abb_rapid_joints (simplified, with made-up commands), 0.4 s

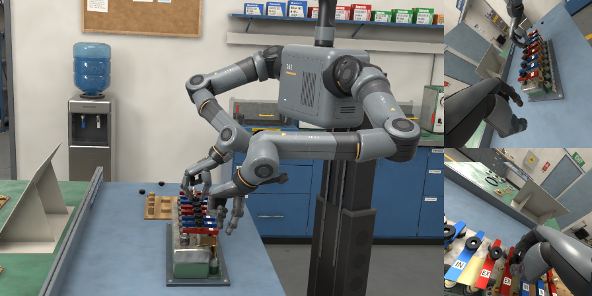R joints 62 36 -97 114 30 -95 135, 466 -33 181, 0 0 -100, 84 -55 0, 17, tips 16 30 123, 25 64 124, 6 64 124, -13 41 58. L joints 15 65 -24 103 90 -58 -60, 538 300 217, 17 4 -98, -25 97 0, 13, tips 16 -26 123, 25 -67 125, 6 -43 74, -13 -40 67. Torso joints 890. Base. Camera 1129 1417 719, -44 -87 -23, -89 45 5
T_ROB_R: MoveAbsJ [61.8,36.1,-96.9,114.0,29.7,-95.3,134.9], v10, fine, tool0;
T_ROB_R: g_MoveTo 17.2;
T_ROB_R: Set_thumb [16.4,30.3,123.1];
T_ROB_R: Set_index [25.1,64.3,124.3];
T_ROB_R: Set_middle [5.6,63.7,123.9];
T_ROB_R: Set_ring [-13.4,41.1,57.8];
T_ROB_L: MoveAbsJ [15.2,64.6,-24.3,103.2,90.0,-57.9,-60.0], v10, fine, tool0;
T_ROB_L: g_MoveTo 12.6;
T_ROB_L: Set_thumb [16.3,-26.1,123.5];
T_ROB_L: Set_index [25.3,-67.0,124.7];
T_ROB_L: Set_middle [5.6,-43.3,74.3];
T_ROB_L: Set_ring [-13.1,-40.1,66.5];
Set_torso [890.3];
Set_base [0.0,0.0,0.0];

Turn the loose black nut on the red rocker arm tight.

T_ROB_R: MoveAbsJ [56.0,24.0,-84.1,100.0,44.5,-114.6,159.8], v150, fine, tool0;
T_ROB_R: g_MoveTo 2.6;
T_ROB_R: Set_thumb [19.1,41.3,120.0];
T_ROB_R: Set_index [24.6,58.9,122.9];
T_ROB_R: Set_middle [5.6,60.6,122.5];
T_ROB_R: Set_ring [-13.4,42.3,56.6];
T_ROB_L: g_MoveTo 12.9;
T_ROB_L: Set_thumb [16.4,-26.1,123.5];
T_ROB_L: Set_index [25.2,-66.6,124.7];
T_ROB_L: Set_middle [5.6,-43.3,74.5];
T_ROB_L: Set_ring [-13.2,-40.4,66.2];
Set_base [-0.1,0.0,0.0];
